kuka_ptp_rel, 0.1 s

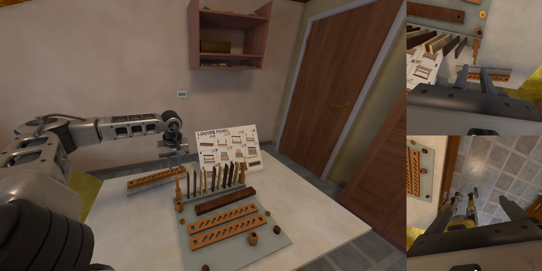R joints 122 58 -86 119 -59 107 -113, 320 -220 412, 0 0 -100, 0 -100 0, 110. L joints 110 82 -111 107 -98 87 -99, 398 442 230, 10 14 -98, -82 57 0, 27. Torso joints 477. Base. Head 39 25. Camera 112 58 583, 70 57 -42, 63 -78 0

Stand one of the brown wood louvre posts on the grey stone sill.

L: PTP_REL {A1 -0.37, A2 -0.01, A3 -0.18, A4 -0.01, A5 -0.21, A6 -0.50, A7 0.09}
